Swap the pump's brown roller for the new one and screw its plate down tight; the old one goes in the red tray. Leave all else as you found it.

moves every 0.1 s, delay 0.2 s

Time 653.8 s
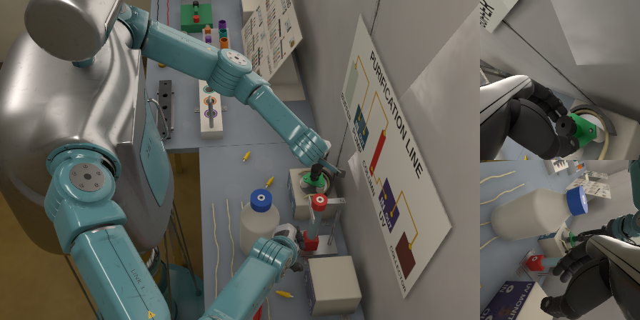C551 R534744381547588500499500600035t515521625i521572626m504571625e476677301 L553752450500600500463500407035t515478624i522428625m504428625e494692479

Lt500495500i500505500m500505500
L500500500500501499500t500498500i500505500m500505500
Lt500501500i499500500m500505500
L500500500500502500500m500505500
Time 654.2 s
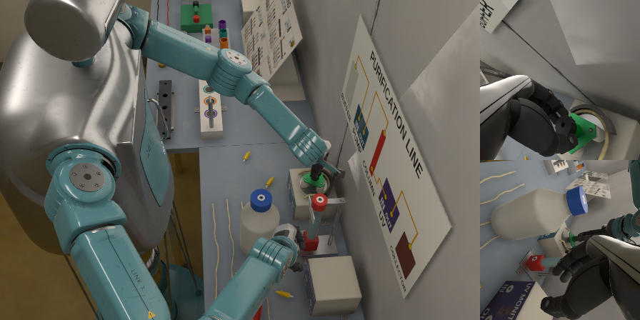C551 R534744381547588500499500600035t515521625i521572626m504571625e476677301 L553752450500600500462500407026t515474625i522432625m504433625e494692479

L500500499499517500500t500494499i499504499m500501499
L500500499499539500500t501488497i500508498m501502498
L500500499500553500500e497496555
L499500500500557500500t501489497i500509498m501504498
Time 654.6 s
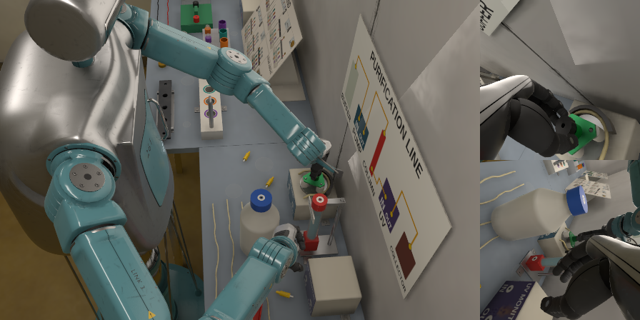C551 R535744381547588500499500600035t515521625i521572626m504571625e476677301 L553752450500600500454500411025t515474625i521432626m503436626e493693483

L499500500500557500500t501488497i499509498m500505499
L500500500500557500500t500487496i499511497e490485547
L499500500500556501500t500485496i499512497m500505498
L499500500499555501500
